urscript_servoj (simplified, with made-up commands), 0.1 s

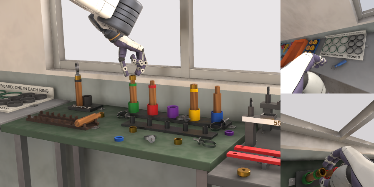R joints 35 53 -33 71 23 -84 86, 558 -589 957, -1 0 -100, 17 -98 0, 26, tips 15 27 125, 24 67 125, 6 67 125, -10 41 65, -22 39 58. L joints 56 4 -45 93 17 -103 46, 610 -5 1147, 0 0 -100, -100 0 0, 96, tips 15 12 123, 21 -106 124, 4 -106 125, -13 -107 122, -28 -104 102. Torso joints 842. Base. Camera -955 -277 1220, 95 -21 -22, -23 -97 -3
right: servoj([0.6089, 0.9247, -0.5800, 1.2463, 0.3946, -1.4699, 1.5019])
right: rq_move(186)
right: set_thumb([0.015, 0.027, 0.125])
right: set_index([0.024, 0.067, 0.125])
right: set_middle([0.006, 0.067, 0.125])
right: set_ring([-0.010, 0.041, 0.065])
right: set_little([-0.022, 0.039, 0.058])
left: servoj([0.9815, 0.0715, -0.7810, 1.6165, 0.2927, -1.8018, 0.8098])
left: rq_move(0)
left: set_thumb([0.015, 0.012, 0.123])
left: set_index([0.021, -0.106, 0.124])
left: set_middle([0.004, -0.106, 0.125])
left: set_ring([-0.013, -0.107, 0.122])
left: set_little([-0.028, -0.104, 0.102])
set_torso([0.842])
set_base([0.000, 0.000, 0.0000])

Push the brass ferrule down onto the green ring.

right: servoj([0.6196, 0.9290, -0.5753, 1.2536, 0.3987, -1.4866, 1.4916])
right: rq_move(212)
right: set_thumb([0.015, 0.033, 0.125])
right: set_index([0.024, 0.064, 0.125])
right: set_middle([0.006, 0.062, 0.125])
right: set_ring([-0.010, 0.040, 0.067])
right: set_little([-0.021, 0.039, 0.059])
left: servoj([0.9819, 0.0709, -0.7812, 1.6143, 0.2927, -1.8007, 0.8095])
set_base([0.000, 0.000, -0.0001])
